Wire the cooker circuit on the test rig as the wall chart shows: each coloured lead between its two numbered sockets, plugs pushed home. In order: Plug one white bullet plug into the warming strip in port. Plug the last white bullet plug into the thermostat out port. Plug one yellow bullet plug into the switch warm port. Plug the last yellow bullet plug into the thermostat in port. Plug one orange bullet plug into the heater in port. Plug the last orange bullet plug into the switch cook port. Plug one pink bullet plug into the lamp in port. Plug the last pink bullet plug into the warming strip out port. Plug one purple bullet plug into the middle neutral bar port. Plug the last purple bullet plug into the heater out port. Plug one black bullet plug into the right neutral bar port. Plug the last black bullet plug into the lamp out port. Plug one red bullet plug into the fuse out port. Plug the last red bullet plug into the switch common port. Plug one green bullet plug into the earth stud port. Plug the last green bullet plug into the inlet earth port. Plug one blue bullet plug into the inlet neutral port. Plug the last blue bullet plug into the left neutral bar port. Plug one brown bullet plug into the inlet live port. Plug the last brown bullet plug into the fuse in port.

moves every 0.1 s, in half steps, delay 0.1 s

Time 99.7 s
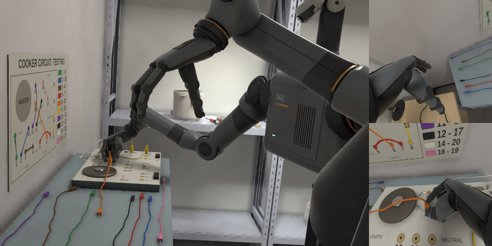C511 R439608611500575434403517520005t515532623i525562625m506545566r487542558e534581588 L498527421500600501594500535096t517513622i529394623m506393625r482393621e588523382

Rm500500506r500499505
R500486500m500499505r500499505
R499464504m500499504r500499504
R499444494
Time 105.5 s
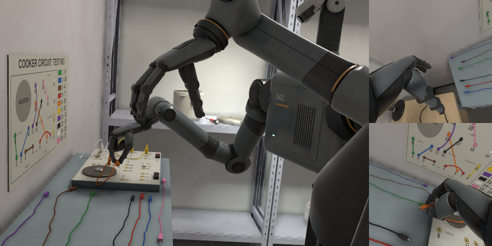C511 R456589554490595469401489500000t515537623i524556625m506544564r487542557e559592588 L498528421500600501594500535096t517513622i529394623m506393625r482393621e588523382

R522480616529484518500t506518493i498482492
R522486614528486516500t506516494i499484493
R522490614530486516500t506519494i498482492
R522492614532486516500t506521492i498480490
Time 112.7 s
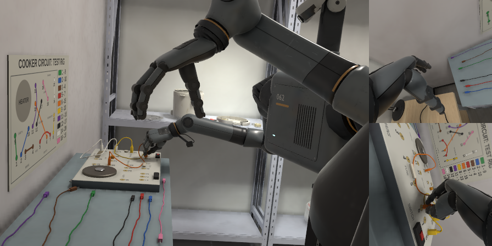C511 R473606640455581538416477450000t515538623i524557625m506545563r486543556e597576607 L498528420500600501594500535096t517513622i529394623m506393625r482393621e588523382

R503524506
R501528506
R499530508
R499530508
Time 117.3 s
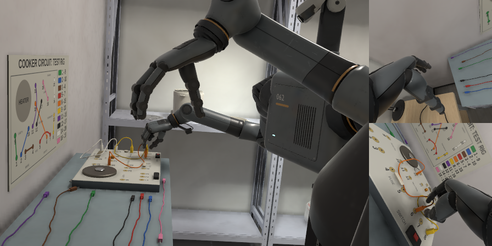C511 R473598642463592516412471463007t516530623i525562625m506544575r487540567e592572613 L498527421500600501594500535096t517513622i529394623m506393625r482393621e588523382

R493482511444518477500
R493488511446520473500
R491496509447522469500
R491506509449522467500
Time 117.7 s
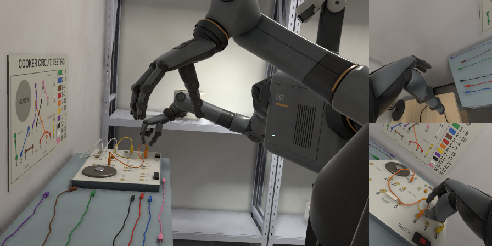C511 R472595642478596484404476483007t516530623i525562625m506544575r487540567e582567618 L498528421500600501594500535096t517513622i529394623m506393625r482393621e588523382

R491518509453524464500
R493528509459524465500
R497534506470520472500
R500536502479516479500
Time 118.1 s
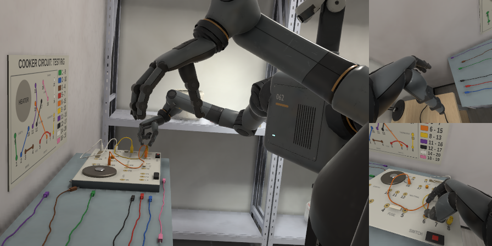C511 R470598643499586448400503507007t516530623i525562625m506544575r487540567e570563621 L498528421500600501594500535096t517513622i529394623m506393625r482393621e588523382

R500526502
R500510502497502496500
hold
hold
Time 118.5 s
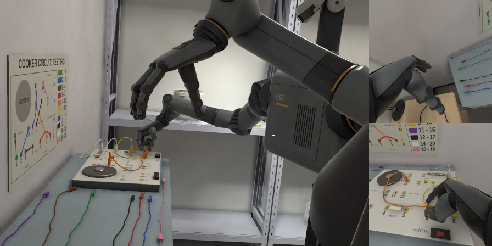C511 R470603643503580440402514513007t516530623i525563625m506544575r487540567e566563621 L498528421500600501594500535096t517513622i529394623m506393625r482393621e588523382

R504508499
R504516499
R504518499
R502514500
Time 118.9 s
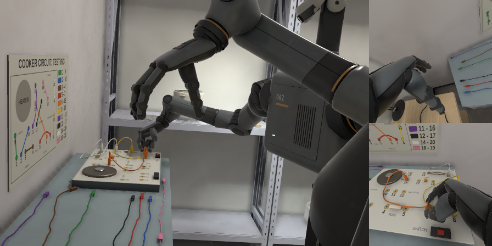C511 R471604643504580440402514513007t516530623i525563625m506544575r487540567e567563620 L498528421500600501594500535096t517513622i529394623m506393625r482393621e588523382

R500510500
R500506500
hold
R500502498
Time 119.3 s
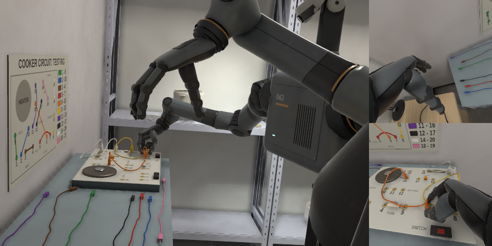C511 R471607643504580440402514513007t516530623i525563625m506544575r487540567e567564620 L498528421500600501594500535096t517513622i529394623m506393625r482393621e588523382

hold
R500500500
hold
Rt501502500i500497500
Rt500504500i499495500
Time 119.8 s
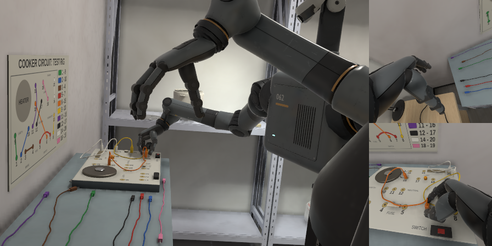C511 R471607643504580440402514513007t516530623i525562625m506544575r487540567e567564620 L498528421500600501594500535096t517513622i529394623m506393625r482393621e588523382

Rt500504500i499495500
Rt500504500i500494500
Rt500499500i499494500
Rt501505499i500493498
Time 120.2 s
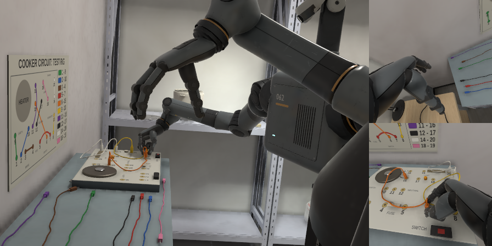C511 R471607643504580440402514513001t517533624i524558626m506544575r487540567e567564620 L498528421500600501594500535096t517513622i529394623m506393625r482393621e588523382

R500500500t502516495i499484493m500500497r500500497
Rt503524492i498477489
Rt503525491i498477488m500500497r500500497
Rm500500497r500500497
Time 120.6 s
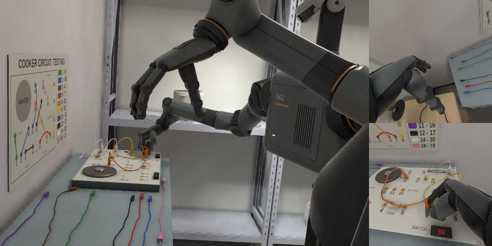C511 R471607643504580440402514513000t515536623i524555625m506544572r487540564e567564620 L498528421500600501594500535096t517513622i529394623m506393625r482393621e588523382

Ri498477488m500500497r500500497
Rm500500497r500500497
Rm500500497r500500497
hold
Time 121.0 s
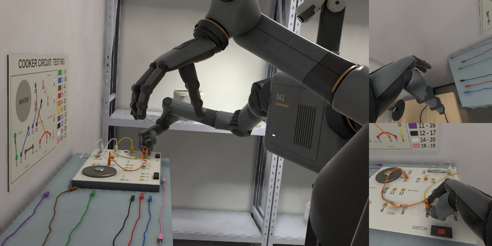C511 R471607643504580440402514513000t513536623i524555625m506544568r487540561e567564620 L498528420500600501594500535096t517513622i529394623m506393625r482393621e588523382

Rm500500497r500501497
hold
Rm500500497
Rm500501498r500501499
R498500500502500498500t507526489i498473486
R496500499507500493500t507527488i498473485r500501499
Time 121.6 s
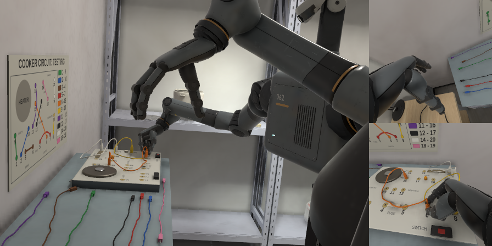C511 R471607643504580440402515513000t513537623i524554625m506545564r487542557e567564620 L498528420500600501594500535096t517513622i529394623m506393625r482393621e588523382

R496502499507500493500i498472485
R498506498
R498510498
R500514498
